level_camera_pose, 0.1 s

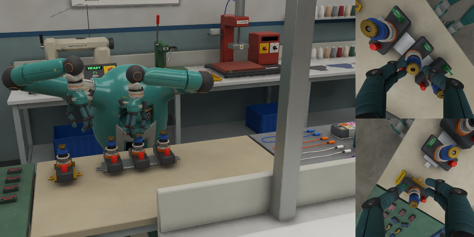R -383 508 1396, 0 100 0, 84 0 -54, 44, tips 0 -31 145, 12 30 146, -12 30 147. L -164 551 1431, 0 100 -1, 51 1 86, 33, tips 0 25 146, 12 -25 147, -12 -25 147. Base. Camera 688, 0 33 95, 100 1 0
R404627599500600500584500446044t500500500i500500500m500500500 L459638608500600499551501586033t500500500i500500500m500500500 B500500500

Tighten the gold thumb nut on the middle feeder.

L459637608500600499506501600033m500499500
